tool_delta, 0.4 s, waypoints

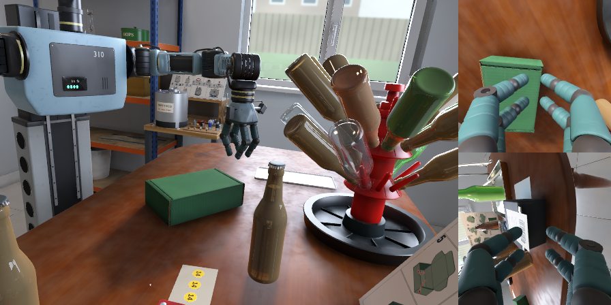R -535 296 173, 79 56 -26, -53 83 18, 31, tips 19 -24 131, 19 24 131, -19 24 131, -19 -24 131. L 44 230 784, 2 100 -2, 67 -2 -74, 15, tips 19 16 131, 19 -16 131, -19 -16 131, -19 16 131. Base. Camera 1136, 2 29 96, 100 -7 0

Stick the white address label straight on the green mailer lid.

R498498500500500500501t500500500i500500500m500501500r500500500 L500500500500500500501t500500500i500500500m500500500r500500501 B500500500
